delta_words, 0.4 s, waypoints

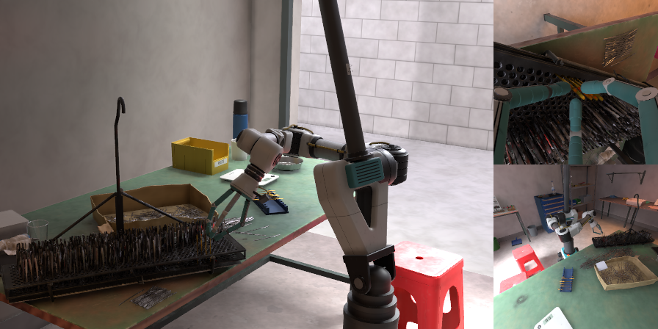R -90 720 1818, -55 78 -29, -75 -61 -23, 15, tips 0 -14 199, 12 7 199, -12 7 199. Base. Camera 843, 0 27 96, 100 -1 0

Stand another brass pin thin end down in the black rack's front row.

R right 66 up 41 away 59 tipnear 6 cw 23 tipright 9 close 3t500501500i499500500m501500500
